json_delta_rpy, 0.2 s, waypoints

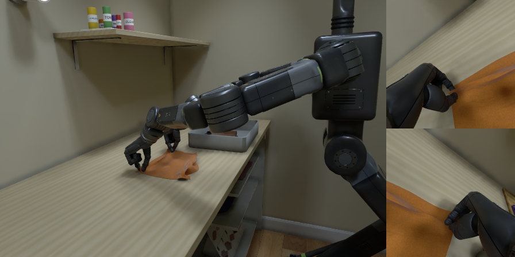R 620 17 812, 1 7 -100, 100 -10 0, 0, tips 9 47 120, 18 44 122, 6 45 63, -10 43 56, -22 42 51. L 626 249 814, -1 -8 -100, -100 -2 1, 0, tips 17 -39 123, 18 -54 124, 7 -45 63, -10 -43 56, -22 -42 51. Base. Camera 77 1053 1191, 38 -89 -24, -92 -39 -2

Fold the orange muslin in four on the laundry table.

{"right": {"position": {"x": -0.4, "y": -2.2, "z": -0.2}, "rotation": {"roll": 0.0, "pitch": 1.1, "yaw": 0.0}, "thumb": {"thumb_x": 8.0, "thumb_y": 8.0, "thumb_z": -2.0}, "index": {"index_x": 1.6, "index_y": -8.2, "index_z": -4.4}, "middle": {"middle_x": 0.0, "middle_y": -0.3, "middle_z": 0.6}, "ring": {"ring_x": -0.2, "ring_y": -0.3, "ring_z": 0.2}, "little": {"little_x": 0.6, "little_y": -0.7, "little_z": 0.5}}, "left": {"position": {"x": -0.8, "y": 1.2, "z": -4.2}, "rotation": {"roll": 0.2, "pitch": 0.3, "yaw": 0.0}, "thumb": {"thumb_x": 0.3, "thumb_y": -14.1, "thumb_z": -5.5}, "index": {"index_x": 0.5, "index_y": 13.6, "index_z": -5.8}, "middle": {"middle_x": -0.1, "middle_y": 0.3, "middle_z": 0.6}, "ring": {"ring_x": -0.2, "ring_y": 0.5, "ring_z": 0.3}, "little": {"little_x": 0.7, "little_y": 0.9, "little_z": 0.6}}}
